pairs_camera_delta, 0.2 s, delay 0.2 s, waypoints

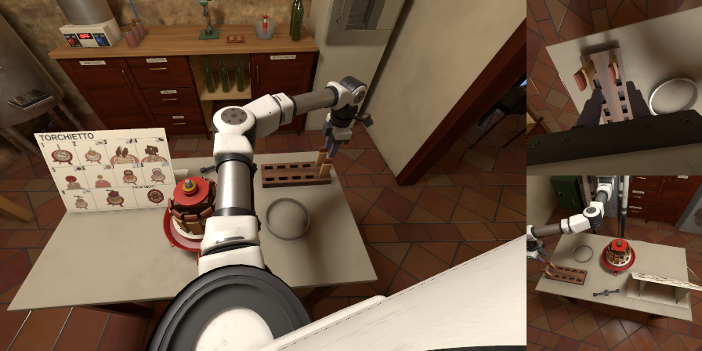R 243 -93 740, -1 64 77, 8 77 -63, 38. Base. Camera 694, 0 -63 -77

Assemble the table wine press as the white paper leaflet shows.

position x=+2 y=+1 z=+2 rotation rx=+0.2 ry=+0.3 rz=+0.2 | base forward=+0 left=-1 turn_left=+0.0
